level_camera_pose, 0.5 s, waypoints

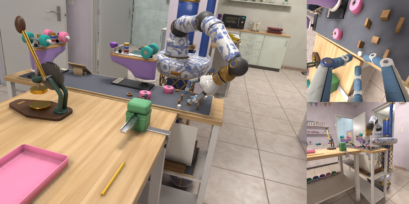R 199 385 1013, -58 71 40, 60 71 -37, 30, tips 0 -23 146, 20 12 146, -20 11 147. Base. Camera 1246, 4 39 92, 100 -10 0
R550596503442571540560571463030t500500500i500500500m500500500 B500500500

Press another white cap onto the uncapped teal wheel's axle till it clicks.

R548599504442571539560570461031m499500500
